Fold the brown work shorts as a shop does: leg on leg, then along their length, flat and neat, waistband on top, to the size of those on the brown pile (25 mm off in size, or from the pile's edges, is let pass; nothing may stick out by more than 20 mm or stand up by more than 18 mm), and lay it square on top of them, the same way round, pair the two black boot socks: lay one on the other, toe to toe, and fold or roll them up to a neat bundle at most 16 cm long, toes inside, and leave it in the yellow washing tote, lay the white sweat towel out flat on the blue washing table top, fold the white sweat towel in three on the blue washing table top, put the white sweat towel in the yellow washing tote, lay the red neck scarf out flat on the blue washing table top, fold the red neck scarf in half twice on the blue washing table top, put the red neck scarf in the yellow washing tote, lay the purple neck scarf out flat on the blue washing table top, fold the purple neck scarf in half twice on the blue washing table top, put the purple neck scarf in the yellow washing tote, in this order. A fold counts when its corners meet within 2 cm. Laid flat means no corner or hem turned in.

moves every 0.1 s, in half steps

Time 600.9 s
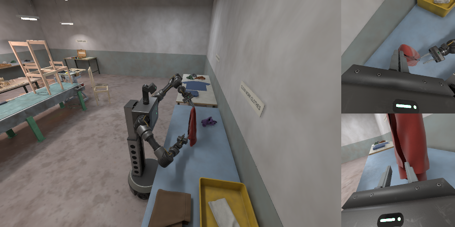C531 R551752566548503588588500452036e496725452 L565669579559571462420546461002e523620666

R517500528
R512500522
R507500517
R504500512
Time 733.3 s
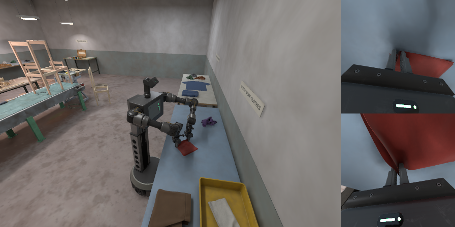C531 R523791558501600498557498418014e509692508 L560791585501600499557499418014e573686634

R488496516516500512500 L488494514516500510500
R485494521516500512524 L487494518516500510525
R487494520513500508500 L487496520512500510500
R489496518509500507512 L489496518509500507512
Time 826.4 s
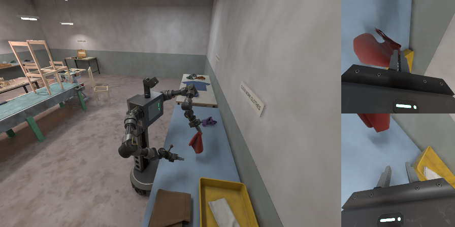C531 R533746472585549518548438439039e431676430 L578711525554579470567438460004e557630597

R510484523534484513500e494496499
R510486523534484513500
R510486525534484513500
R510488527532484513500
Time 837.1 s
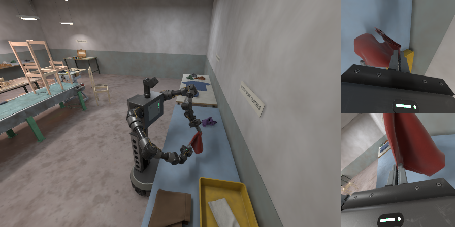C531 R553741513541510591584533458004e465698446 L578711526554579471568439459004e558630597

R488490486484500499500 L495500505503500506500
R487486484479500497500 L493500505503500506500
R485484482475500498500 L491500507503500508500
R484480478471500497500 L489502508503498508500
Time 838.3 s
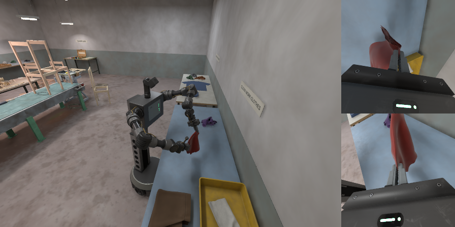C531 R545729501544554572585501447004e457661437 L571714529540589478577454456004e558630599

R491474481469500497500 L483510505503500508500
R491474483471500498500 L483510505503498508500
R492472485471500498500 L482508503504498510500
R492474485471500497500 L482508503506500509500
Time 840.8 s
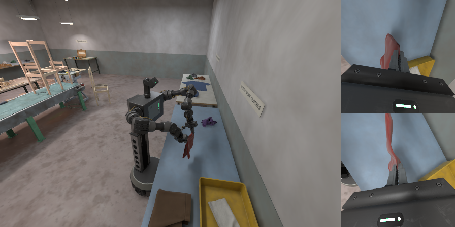C531 R541715493548581534584469455004e455635442 L562718530527595485584469455004e556629595

R509492505499500496500 L509490505499500496500
R517484507497500492500 L519482507497500492500
R526476510494500489500 L526476510494500489500
R528472512492500487500 L530474511492500487500
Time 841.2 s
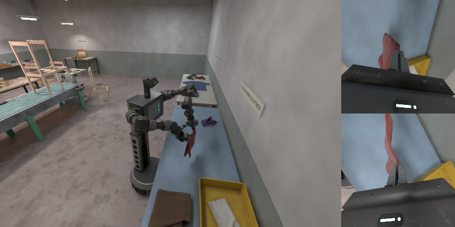C531 R545712494553579532582463456004e456634443 L566715531533593482582462456004e556627597

R528474510492500487500 L530474511492500487500
R521480507494500491500 L522480509494500491500
R515486504497500492500 L513486504
L506494501500500498500
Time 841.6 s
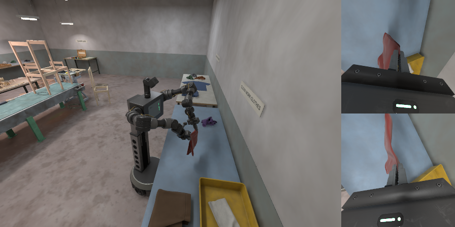C531 R549708495558576529579456457004e458633445 L570711533538590479579457457004e557625601

hold
hold
hold
hold
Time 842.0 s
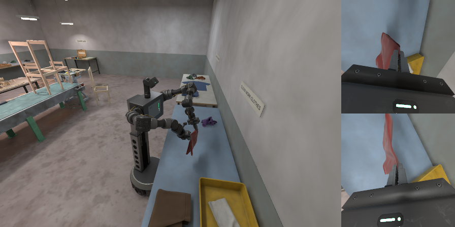C531 R549708495558576529579456457004e458633445 L571711533538590479579456457004e557625601

hold
hold
B498500495
B496500486
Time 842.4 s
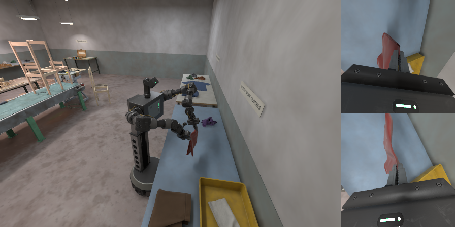C531 R548708494558576528579456457004e457633445 L570711532538590479579457457004e557625601

L498498500 B493500476
B490500467
R493498497 L493498497 B487500457
B485501448
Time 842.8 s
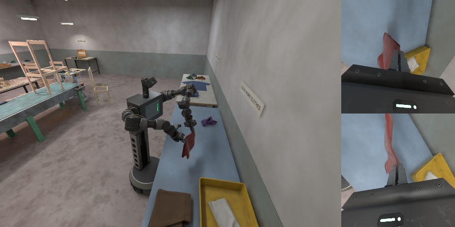C531 R533708485561576522574456448004e440633445 L559711519535590475574457448004e554625592

L496498499 B483501442
B481501436
R498498500 B479501430
L498498500 B478502425
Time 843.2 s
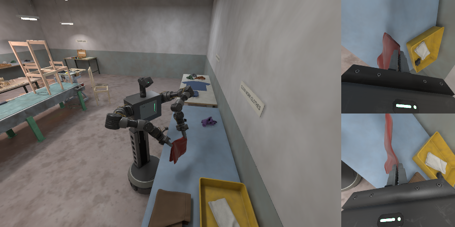C531 R503708472564576510562456435004e406633451 L536711501530590468562457435004e545625573

L498498500500502498500 B477502420
R496498501 B476502420
R498498500500502500500 B475502420
R501498504 B476502420
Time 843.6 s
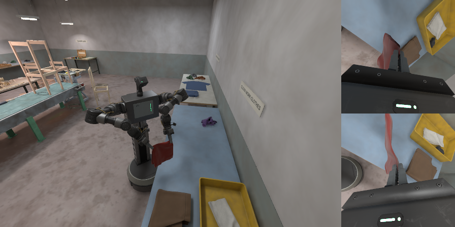C531 R464708464564576494544456421004e365633468 L502711484522590462544456421004e530625553

B476502420
B477502423
B478502427
B480502433
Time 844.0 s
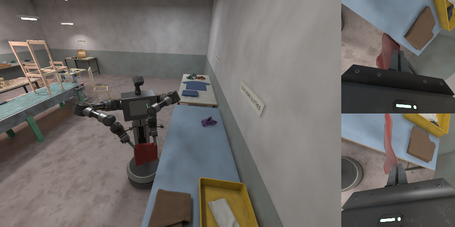C531 R427708467561576479525456414004e331633493 L469711477512590458525456414004e510625537

B481501438
B484501446
R504500501 L504500501 B486501454
L506500499500500502500 B488501460
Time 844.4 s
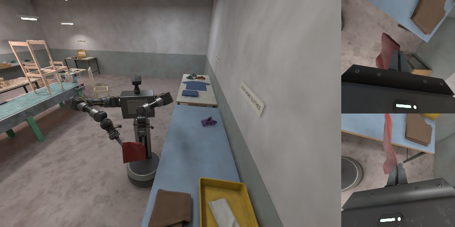C531 R402708474557576469511456411004e310633515 L445711477506590456511456411004e495625529

B491501470
R504500499 L502500500 B495501480
R504500497500498500500 B497501490
R506500497 L506502499 B501501497
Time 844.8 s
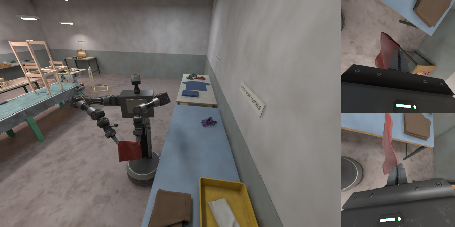C531 R394708476556576467507456410004e303633525 L438711478503590456507456410004e489625527

B507501500
B515501500
B522500498
B528500496
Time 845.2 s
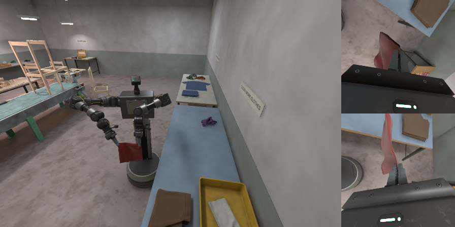C531 R397708469556576467508456411004e305633518 L440711471503590456507456411004e490625522

B535500497
B542500498
B547500498
B553500499
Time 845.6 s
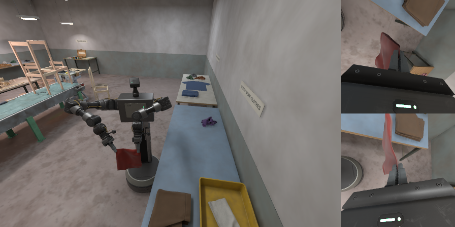C531 R398708451556576467508456411004e306633501 L441711453503590456507456411004e492625504

B558500499
B560500499
B564500499
B567500499
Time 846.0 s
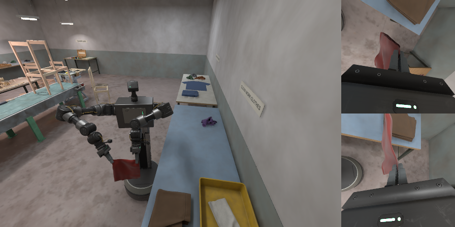C531 R400708424556576467508456410004e308633475 L444711426503590456507456410004e494625478

L500500500 B569500500
B570500500
B570500500
B571500500
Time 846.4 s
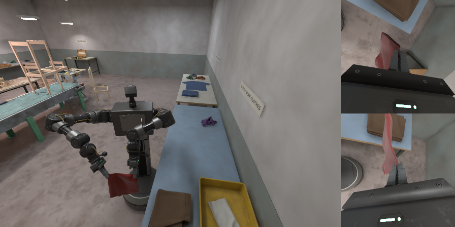C531 R403708393556576468508456410004e311633445 L447711395503590456508456410004e497625448

B568500500
B567499500
B565499501
B561500502
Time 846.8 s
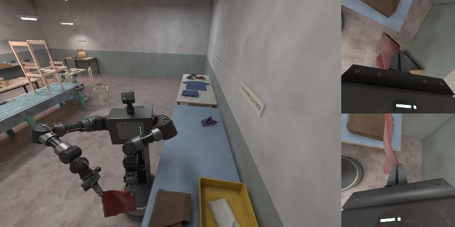C531 R406708364556576468508456410004e313633416 L449711367503590456508456410004e499625419

B557500503
B553500501
B548500501
B542500501
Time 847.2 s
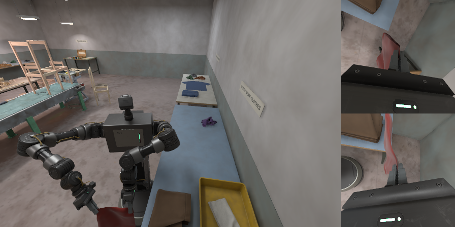C531 R409708342556576468508456410004e316633392 L452711345503590456508456410004e501625397

B536500501
B529500500
B521500500
B514500500
